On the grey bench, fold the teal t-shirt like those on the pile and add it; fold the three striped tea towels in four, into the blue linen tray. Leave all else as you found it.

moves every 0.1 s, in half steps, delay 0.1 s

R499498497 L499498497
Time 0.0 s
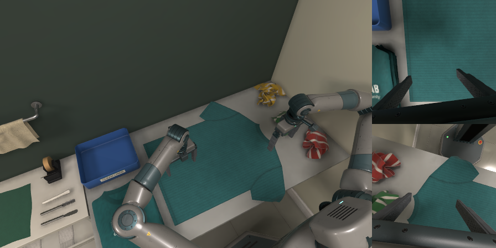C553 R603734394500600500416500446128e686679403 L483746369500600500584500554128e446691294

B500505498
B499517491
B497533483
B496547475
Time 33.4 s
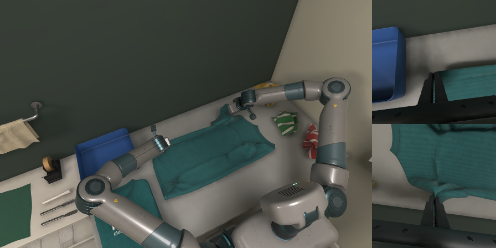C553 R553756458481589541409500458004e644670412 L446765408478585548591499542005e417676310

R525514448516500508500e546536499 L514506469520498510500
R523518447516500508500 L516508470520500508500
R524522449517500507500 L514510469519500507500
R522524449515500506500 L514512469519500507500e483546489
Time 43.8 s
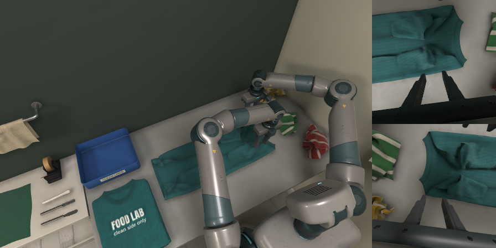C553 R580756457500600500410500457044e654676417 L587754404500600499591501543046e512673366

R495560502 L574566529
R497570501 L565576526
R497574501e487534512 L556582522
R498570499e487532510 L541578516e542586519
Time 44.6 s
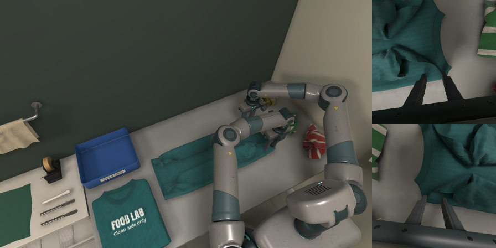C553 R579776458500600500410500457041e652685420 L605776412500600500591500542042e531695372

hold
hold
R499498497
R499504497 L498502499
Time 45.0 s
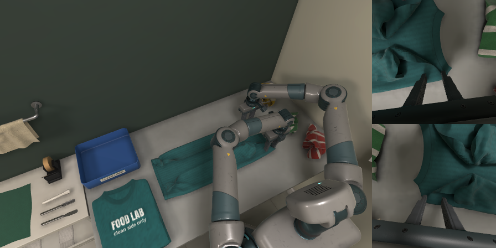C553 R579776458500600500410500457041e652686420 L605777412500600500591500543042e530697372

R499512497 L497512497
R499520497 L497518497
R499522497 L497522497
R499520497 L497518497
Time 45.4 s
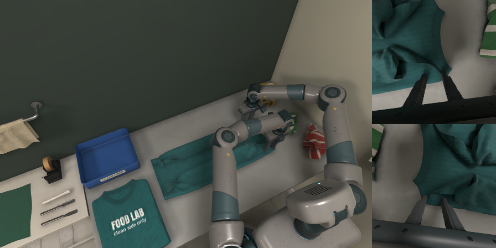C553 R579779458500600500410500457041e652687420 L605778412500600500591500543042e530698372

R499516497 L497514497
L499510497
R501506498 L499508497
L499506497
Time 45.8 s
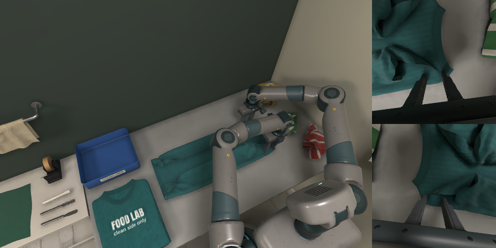C553 R579780458500600500410500457041e652688420 L605780412500600500590500543042e530700373

L499504497
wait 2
R500504496500502500493 L499504497500500500493
L497504497
R498504495500500500490 L495504496500500500492
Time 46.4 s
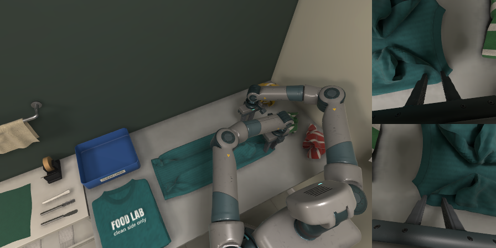C553 R579780458499600500409500458034e652688420 L605780412500600500590500543036e530700373

R498504495499500497500 L495502496
R495504496499500497494 L495504496500500500496
R496506494 L495504496
R496506494500500500495 L495504496500500500494
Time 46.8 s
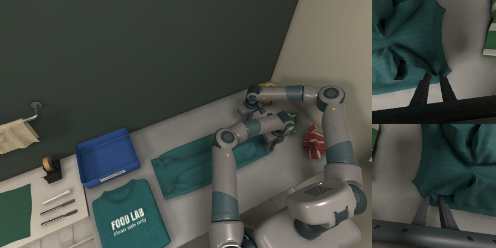C553 R578780458500600500409500458025e651688420 L604780412500600500590500543026e530699373

R496504494500500500500 L493502495
R498504495500500500495 L493504495500500500495
R496506494
R496506494499500497495 L493504495500500500494
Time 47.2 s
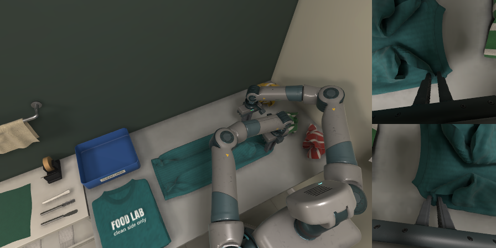C553 R578780457499600500409499458016e651688420 L603780411500600500590500543017e529699373

hold
R495504496499500497494 L493504495500502500494
R496506494500500500494 L493504497500502500494
R496506494 L493504495
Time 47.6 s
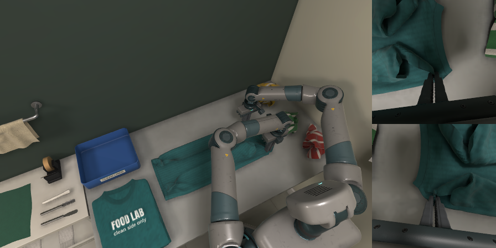C553 R577780457500600500409500458005e650688421 L603780411500600500591500542005e528699373

R496506494 L493504495
hold
R497504497498500499490 L495504496500500500490
hold
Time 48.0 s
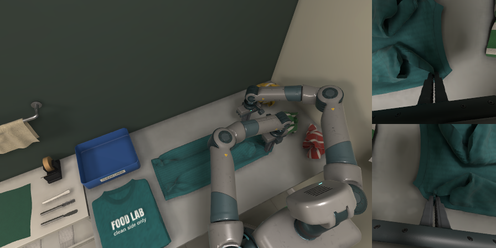C553 R577780457500600501409500458004e650688421 L602780411500600500591500542004e527699373

hold
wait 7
R500504496 L497502497
R498494495 L495494496
R494482493 L493480495
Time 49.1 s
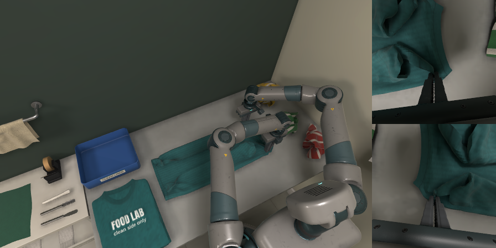C553 R576780457500600500409500458004e650688421 L602780411500600500591500542004e527699373

R488462491 L488462493
R485444490 L485444490
R479432487503500499500 L479432487
R477430487 L477430487501500498500
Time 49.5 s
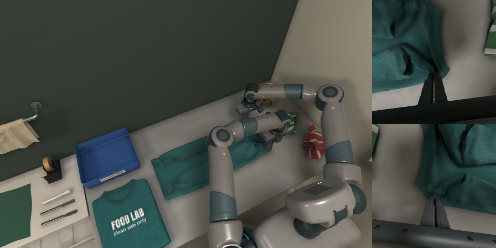C553 R575775456500600500409500458004e649686420 L600774410500600500591500542004e525696372

R474434485501500496500 L474432485501500496500
R474436485501500496500e468464494 L472434485
R472440485502500494500 L468434483501500496500
R470440484 L467436480501500496500
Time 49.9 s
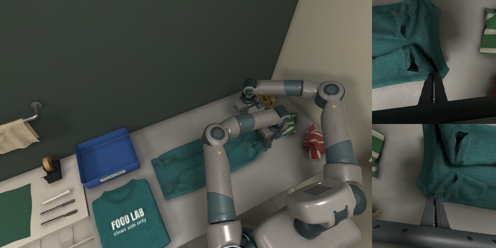C553 R571764454501600501409501458004e646680419 L596764408501600501591499542004e520690371

R469442481502500494500 L465438480502500494500
R466442482 L463440479502500494500
R462444481502500494500 L461440480502500494500
R461446480502500494500 L457442479
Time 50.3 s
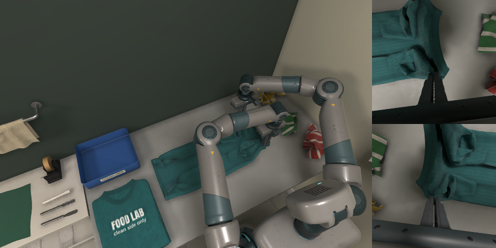C553 R566755452504600502409504458004e641675418 L591754406504600502591495542004e512684369

R461448480504500495500 L456444476502500494500
R461450478504500495500 L456446476502500494500
R459452478504500495500 L454450475502500494500
R458452477502500494500 L452450475502500494500
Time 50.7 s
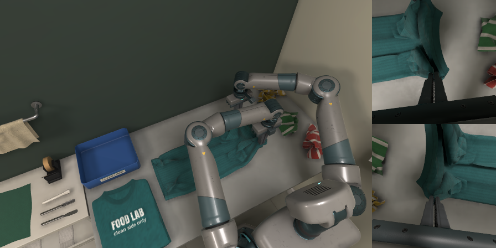C553 R560747449507600503410507458004e635670416 L584745402507600504590492542004e503679366

R454454475503500493500e439474487 L450452474502500494500
R454456475e439474485 L450454474502500494500
R452458475503500493500 L448456473502500494500
R454462475 L448460473502500494500e439482469
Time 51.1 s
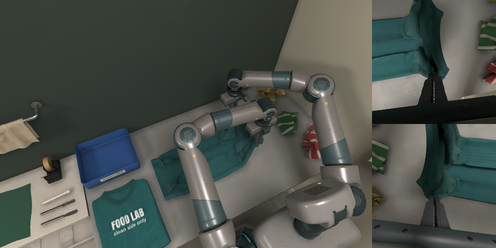C553 R552740445510599505410511458004e627665414 L576738399510599505590489542004e493675362

R459468479504500495500 L454464475e446486472
R468476483 L463472479501500496500e457492479
R479484487 L477484487e475498488
hold
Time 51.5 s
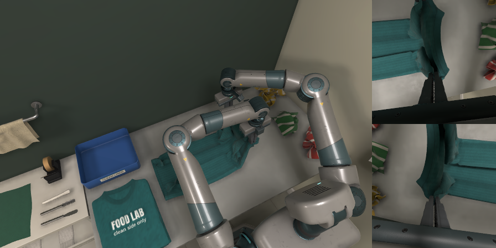C553 R546735442512599506410514458004e619662412 L569732395512599506590486542004e484672357

hold
hold
hold
hold
hold
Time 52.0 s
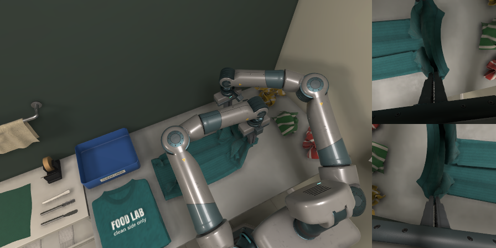C553 R545735442512599506410514458004e618662411 L568732395512599506590486542004e482672356

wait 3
B500501500
B500508500
B500520500
B500534500
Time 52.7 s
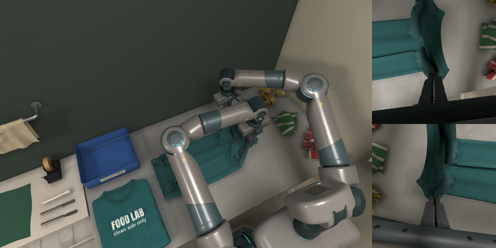C553 R544735442512599506410513458004e617662411 L567732394512599506590487542004e482672356

B500546501
B500556502
R497498497501500498500 B500563501
B500567501
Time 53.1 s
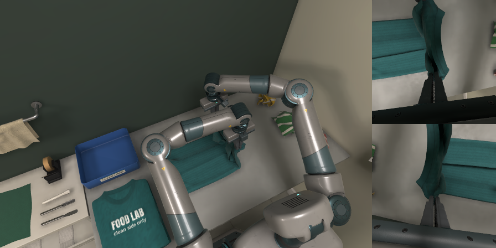C553 R525735433512599506410514458004e601661403 L548732386512599506590486542004e465672348

R503498499 B500567501
B500563501
B500557501
B500549501
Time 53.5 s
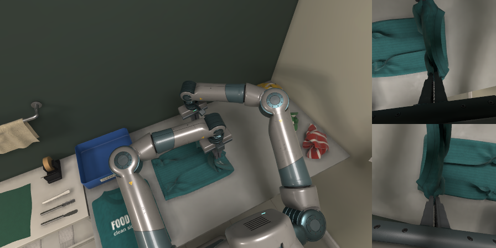C553 R500735421513599506410514458004e576662392 L523732374513599506589486542004e441672337

B500539501
L504498500 B500526501
hold
hold
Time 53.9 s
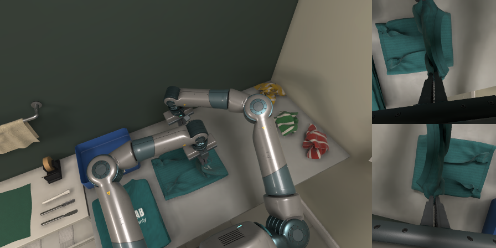C553 R486735414513599506411515458004e560662385 L509732367513599506589486543004e426672329

hold
hold
hold
hold
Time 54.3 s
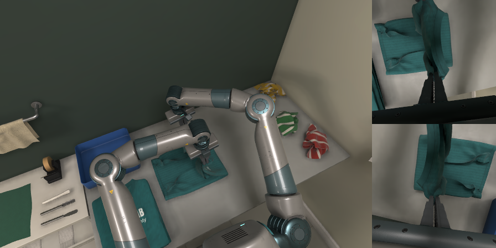C553 R488735415512599506410514458004e560662385 L511732368512599506589487543004e426672329

hold
hold
hold
hold
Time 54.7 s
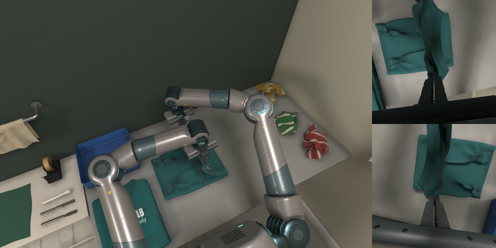C553 R487735415513599506411514457004e560662385 L510732368512599506589486543004e425672329

hold
hold
R493502495501500496500 L491504494501500496500
R488508493503500493500 L483510489503500493500
R477518487507500488500 L470522484505500487500
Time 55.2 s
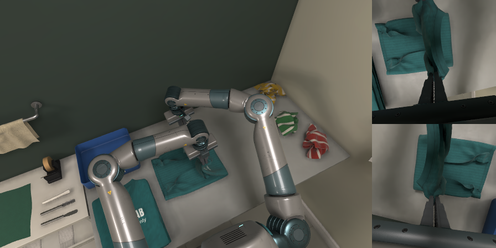C553 R487735415513599506411515458004e560662385 L510732368513599506589486543004e425672329

R470524484509500484500 L459528479509502484500
R464530481510500480500 L453534477510502480500
R462532482510500480500 L452536474508502480500
R462534482510502480500 L454538475508500480500
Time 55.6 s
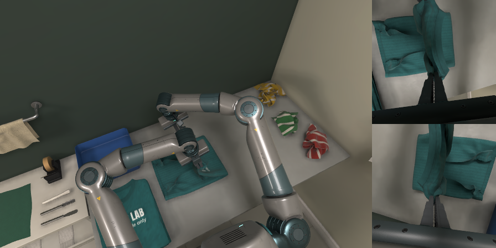C553 R483739413522597510412524458004e551663383 L504737365522597511588476541004e414678325

R464534481510502480500 L456540476508500480500
R464536481510500480500 L458542476508500480500
R466538482511500478500 L458542476508502480500
R464538483511500478500 L458544476510502480500
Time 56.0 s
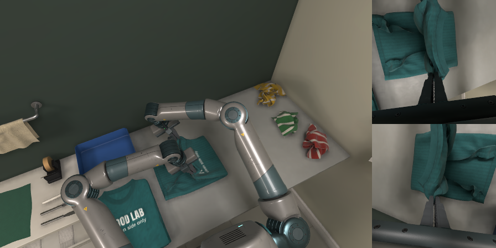C553 R477745410533593515415536460004e538666380 L497744362532593515584464540004e400688318

R464540481510500480500 L460544477510500480500
R464542481510500480500 L460546477510500480500e427570430
R464544481510500480500 L461546478508500480500
R466544482510500480500 L463548479508500480500
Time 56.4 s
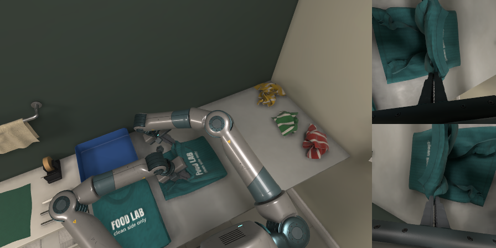C553 R470752407543588520420547463004e524672376 L490751358543588520580453537004e388699308

R466546482510498480500 L464548481508500480500
R468546483511498478500 L464548481510500480500
R468548483511498478500 L466548482511500478500
R470546484513500479500 L468550483511500478500
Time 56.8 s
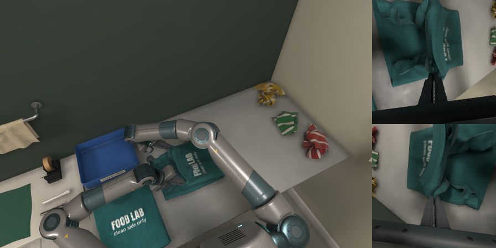C553 R465760405553581524426558465004e511681370 L484759355553582524574442535004e378711296

R470546484512500481500 L470550484510500480500
R475540488509500482500 L476544486509500484500
R483532489508500486500e447580459 L483534489507500488500
R490518492 L490520494
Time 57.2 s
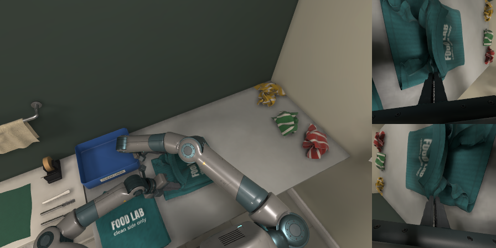C553 R459767403561574528433568469004e499693362 L478767353561574528567433531004e372722282

L497510497
L501502498501500498500
hold
hold
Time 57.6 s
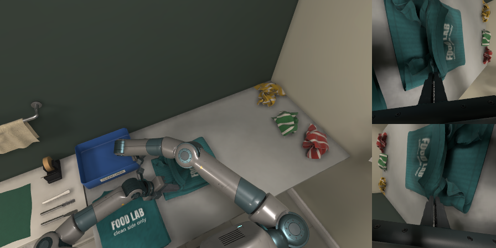C553 R458769402563572530435570470004e495698359 L477769352563572529565431530004e371725278

hold
hold
R504500500
R509500499 L506498500
L508498501
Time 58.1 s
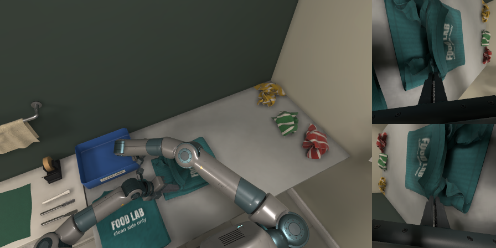C553 R458769402563572530435570470004e495699359 L477769352563572529565430530004e371725278

hold
hold
hold
hold
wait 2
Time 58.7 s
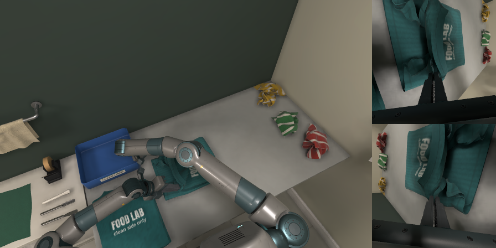C553 R459769402563572530435570470004e496698359 L478769353563572529565430530004e371725279

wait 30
R503498499 L501498498
R497498497496500505500 L495498496498500506500
R490498492494500510500 L489498491494500510500
R487498490492500514500 L485498490492500514500e500468511
R485498490491500516521 L483498489491500516521e503470514
R489496491 L488496493495500513500e499474508
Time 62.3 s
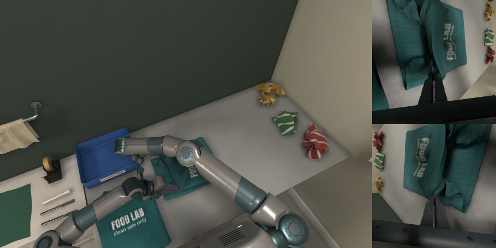C553 R457769401560575528432566468004e497697360 L476769352560575528568434532004e371723279

R494494493497500507534 L493494495497500507537
R497490497 L497492497
R497488497499500502510 L497488497499500502510
R492484493499500504500 L491484494499500504500
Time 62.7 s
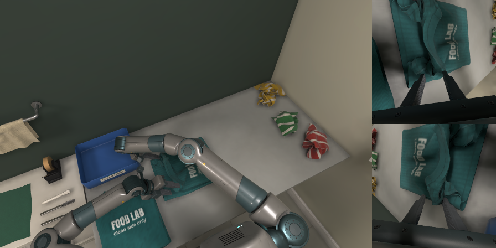C553 R455769400556579526429562467050e498695361 L474769351556579526571438533050e371720280

R485482490496500509500 L485480490496500509500
R474476483493500519500 L472476484493500517500
R465470479488500525500 L463472481488500525500
R466466482487500527500 L464468481487500527500
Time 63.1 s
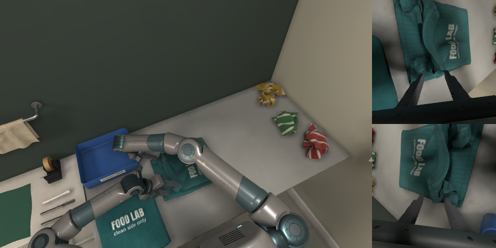C553 R453766399553581524426558466060e498694361 L472766350553581525573442534060e371717280

R472462484488500525500 L472464484488500525500
R479456487487500527500 L479454487487500527500
R485444490485500531500 L486442492485500533500
R501432498484500534500 L501430498483500536500
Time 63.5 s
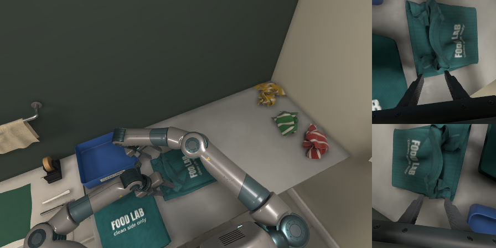C553 R447761397541589518419545462060e502688364 L466761347541589519581455538060e372708284

R523422507483500536500 L520424508483500536500e567396592
R555424520485500533500 L547426523485500533500
R577430529486500529500 L566434533486500529500
R591444537487500527500e644456566 L582448542489500528500
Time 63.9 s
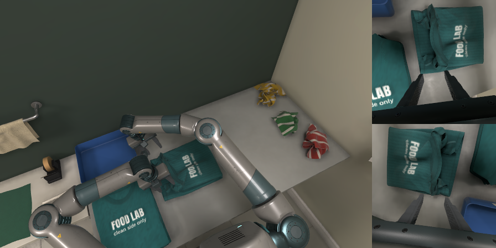C553 R449750398523597511413525459060e517677373 L468750348523597510587475541060e381692297

R600458540488500525500 L590460545490500524500
R605474544490500520500 L596476545492500520500
R611488547492500514497 L599488544495500513497
R612496549494500509500 L601496545496500509497e607478576
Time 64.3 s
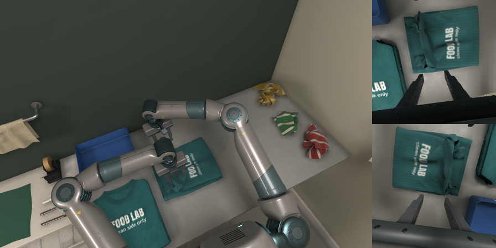C553 R464743404509599504410510457060e541670384 L481742355509599504590490542060e399680315

R612500549495500507500 L601500545498500506500
R612502549 L601502545498500506500
R612502548498502506500e607510519 L599504542498500506500
R612506547498502506500e604510514 L599508542500500506500
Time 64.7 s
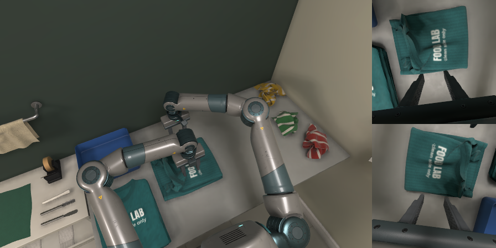C553 R482742412504600502410504457057e561671389 L497742363504600501590496543057e417677327

R608508548498500506500 L594510540500500506500
R592510539 L581510535
R573508532497500503500 L562508527499500502500
R545506518 L536504517
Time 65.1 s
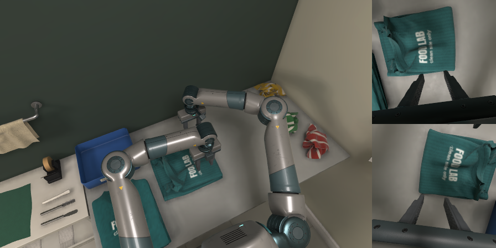C553 R499744420501600500410501457057e579673391 L513744370500600500590500543057e435677335

L517500507500500500500
R504498500
hold
hold
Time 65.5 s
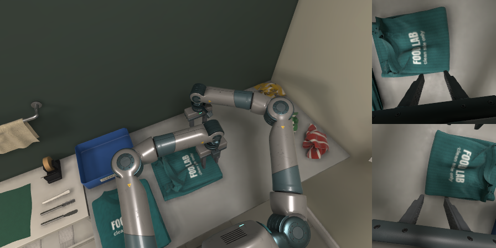C553 R505745423500600499409499458057e584675392 L517745372500600499590500543057e440678337

hold
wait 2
R495498496 L495498496
hold
R495498496 L495498496
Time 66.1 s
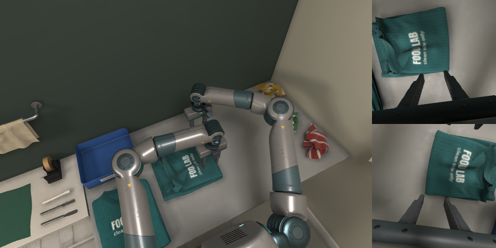C553 R505745423500600499409500458057e584674391 L517745372500600499590500543057e440678337

hold
hold
hold
E504500
E522498
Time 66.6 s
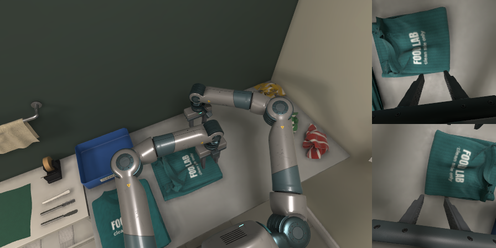C553 R504745423500600499409500458057e583674392 L517745372500600499590500543057e440678337

E550495
E584492
E616489
E641487
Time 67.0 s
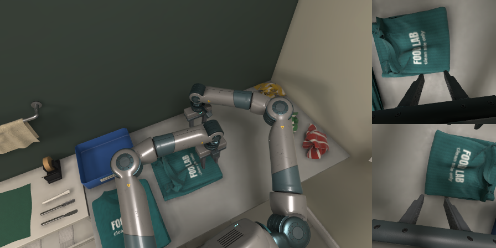C553 R504745423500600499409500458057e583675392 L517745372500600499590500543057e440678337

E656485
E660485
E652485
E634487
